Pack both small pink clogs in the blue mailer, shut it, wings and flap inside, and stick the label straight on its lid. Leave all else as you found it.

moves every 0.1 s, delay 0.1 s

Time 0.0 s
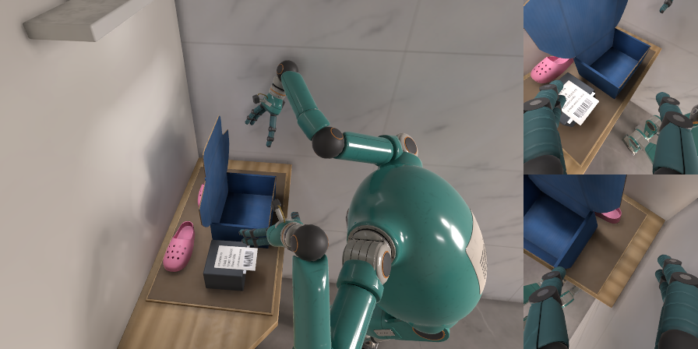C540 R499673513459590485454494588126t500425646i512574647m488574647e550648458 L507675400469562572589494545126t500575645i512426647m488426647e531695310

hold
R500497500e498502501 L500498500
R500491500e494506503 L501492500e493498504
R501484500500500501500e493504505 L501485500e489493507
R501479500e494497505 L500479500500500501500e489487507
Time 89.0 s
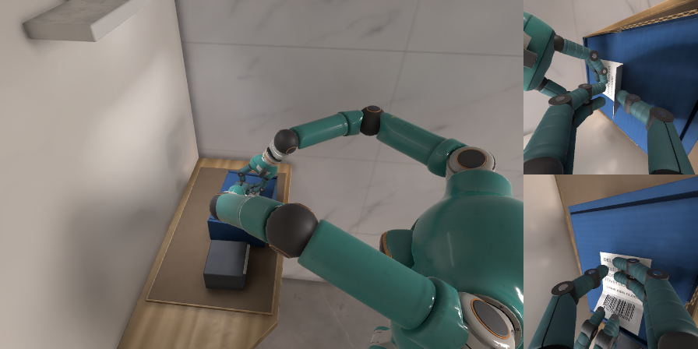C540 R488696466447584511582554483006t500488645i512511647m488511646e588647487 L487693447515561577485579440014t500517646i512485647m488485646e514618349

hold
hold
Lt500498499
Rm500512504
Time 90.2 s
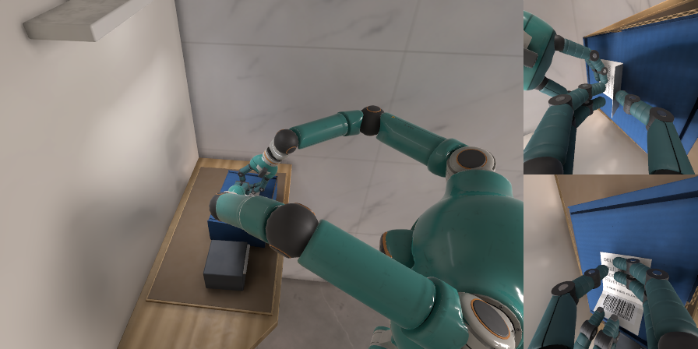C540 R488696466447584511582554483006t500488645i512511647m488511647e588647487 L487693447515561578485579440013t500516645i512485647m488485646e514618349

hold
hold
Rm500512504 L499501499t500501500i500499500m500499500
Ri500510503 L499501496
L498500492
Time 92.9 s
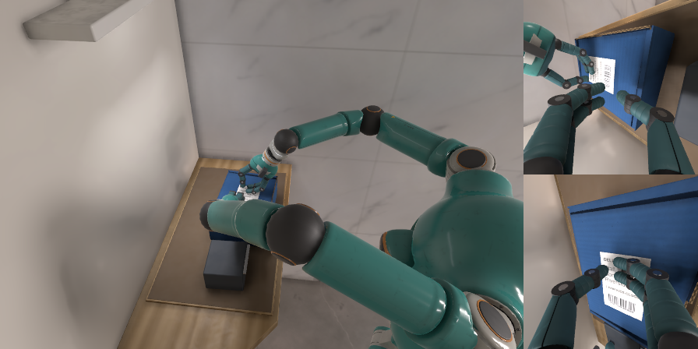C540 R488696466447584511583554483007t500488645i512512647m488513647e588647487 L483688429514567573484574435016t500517646i512484647m488484647e514607338

R496498479i500505501m500508502
R495503477i500502500m500504501
R497511484i500497499m500501500
R499514492i500495498m500500501
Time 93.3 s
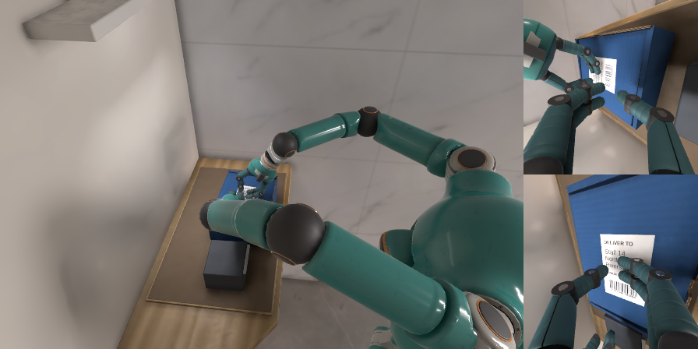C540 R486695458448584511583554483012t500488645i512517649m488518648e585647484 L483688429514567573484574435016t500517646i512484647m488484647e514607338

Ri500496499m500501501
R499506498m500503502
R497499497
R496495490
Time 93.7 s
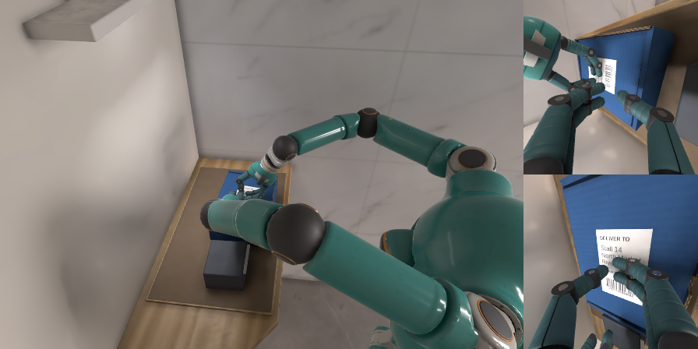C540 R487696457448585511583553483006t500488645i512510646m488511646e584648484 L483688429514567573484574435016t500517646i512484647m488484647e514607338

R495496479m500504502
R495501477m500500501
R497510485m500496499
R499512494
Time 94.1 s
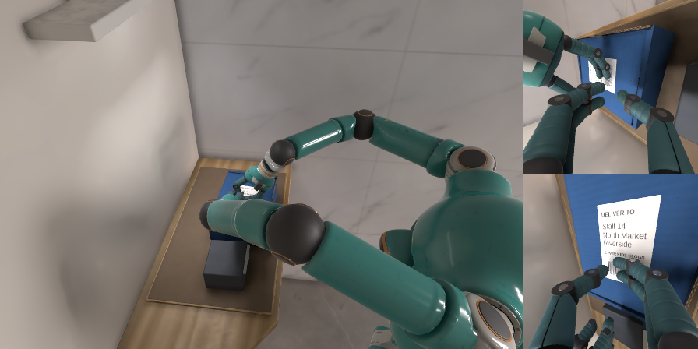C540 R484696449448584511583554483006t500488645i512511647m488512647e580648480 L483688429514567573484574435016t500517646i512484647m488484647e514607338

R500510498m500498499
hold
Rm500503501
Ri500504502m500504502
Ri500505502m500505502
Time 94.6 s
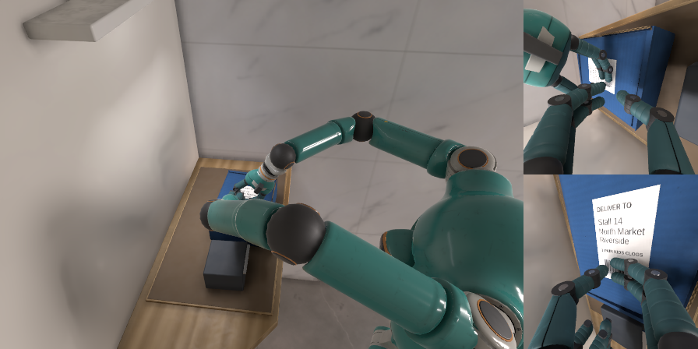C540 R485697448448584511583554483002t500488645i512507645m488507645e580648480 L483688429514567573484574435016t500517646i512484647m488484647e514607338

Ri500506502m500506502
R499502500i500507502m500507502 L498499497501500500500t500508500i500492500m500492500
R499495501i500508503m500507503 L497497492503499500500t500515500i500486500m500485500
R501483503t500491500i500517502m500517502 L494493485507497500500i500487500
R504467505500501500500t500483500i500524501m500523501 L490488477513494501500
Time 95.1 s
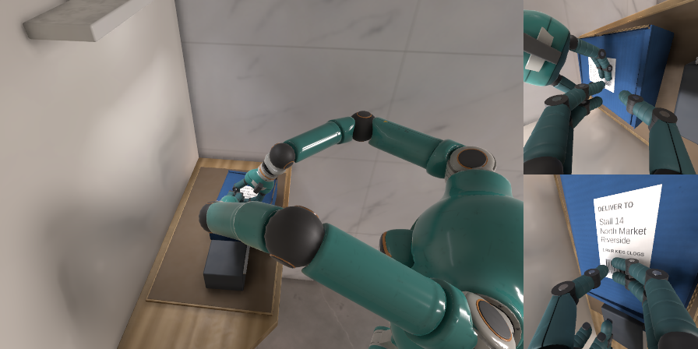C540 R484696448448585511583553483005t500488645i512511646m488511646e579648480 L483687428513566574484575436028t500523646i512478647m488478647e514607336

R508454505499503501500t500482500i500517499m500517499 L486484470517491501500i500496500
R515448505499505500500i500509499m500509499 L482483464517490501500m500499500
R522448505499506499500t500494500 L482484460514492501500e497514441
R527450505499507498500 L485488457510494500500e503508451
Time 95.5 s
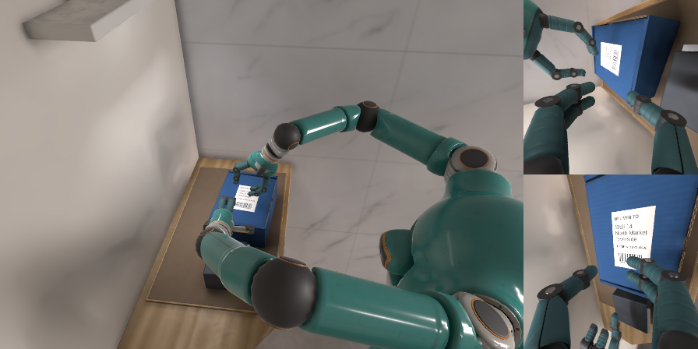C540 R488678450448584512582554479043t500471645i512531647m488530647e582639482 L477680416503548588489587453045t500532646i512470647m488469647e509612311

R527460505499506497500i500499500 L490493462506496499500
R522475504500505496500 L494498472
R514487503500503497500 L497499484
L498499494
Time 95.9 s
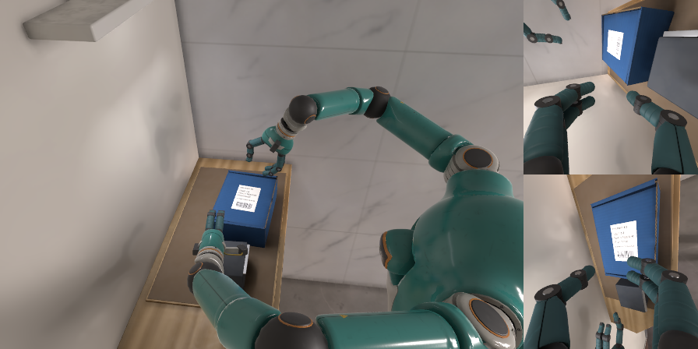C540 R500660452452586516581550471045t500469646i512531647m488531647e588628484 L471676399497539592492592461045t500532646i512470647m488469647e511613294

R501500501 L500501499
L500501500
hold
hold
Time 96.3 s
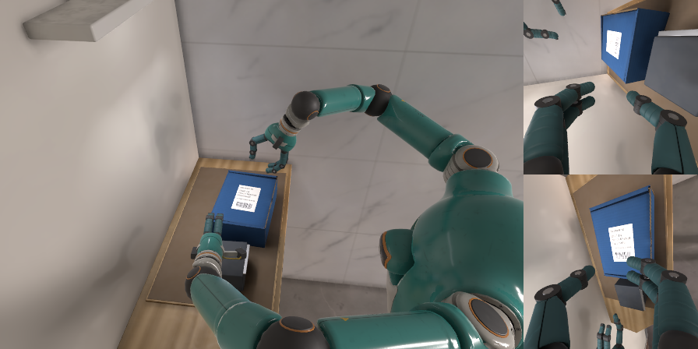C540 R501659453453587516582550470045t500469646i512530647m488531647e588628484 L471676399497539592492592461045t500532646i512470647m488469647e511613294

hold
L500500500
hold
hold
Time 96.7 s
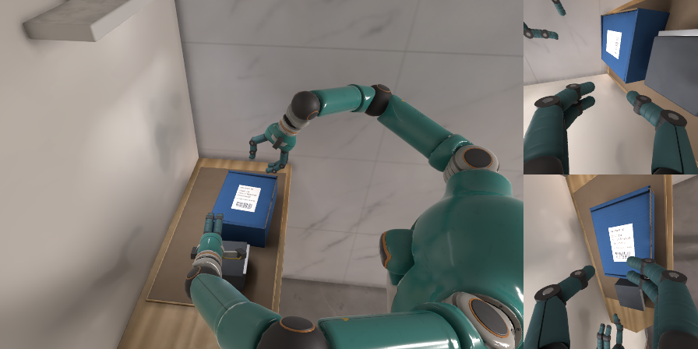C540 R501659453453587516582550470045t500469646i512530647m488531647e588628484 L471676399497539592492592461045t500532646i512470647m488469647e511613294

hold
hold
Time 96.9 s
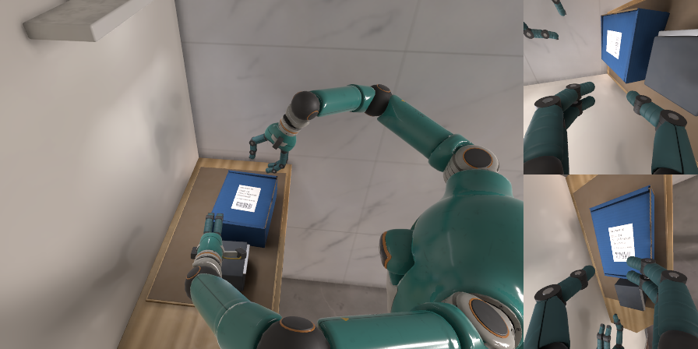C540 R501659453453587516582550470045t500469646i512530647m488531647e588628484 L471676399497539592492592461045t500532646i512470647m488469647e511613294

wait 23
L500500500500499500500
done
